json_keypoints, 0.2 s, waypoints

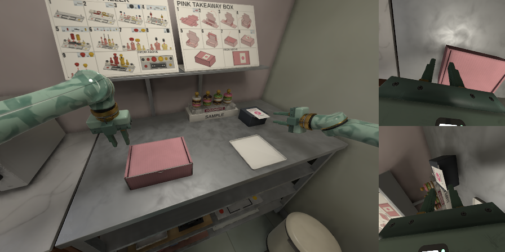R 583 -622 108, 92 6 -39, -39 3 -92, 32. L 602 103 128, 9 -1 -100, -5 -100 0, 32. Base. Head -18 35. Camera 197 -28 443, 78 -25 -57, -31 -95 0
{"right": {"points": [472.2, -628.8, 154.3, 592.7, -622.3, 132.0, 572.6, -620.8, 84.1]}, "left": {"points": [592.2, 104.5, 247.6, 601.1, 77.5, 128.1, 603.8, 129.4, 127.9]}, "base": [0.0, 0.0, 0.000], "head": [-0.315, 0.612]}

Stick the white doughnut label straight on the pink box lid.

{"right": {"points": [471.5, -629.7, 154.5, 592.0, -623.2, 132.2, 571.9, -621.7, 84.3]}, "base": [0.0, 0.1, 0.000]}
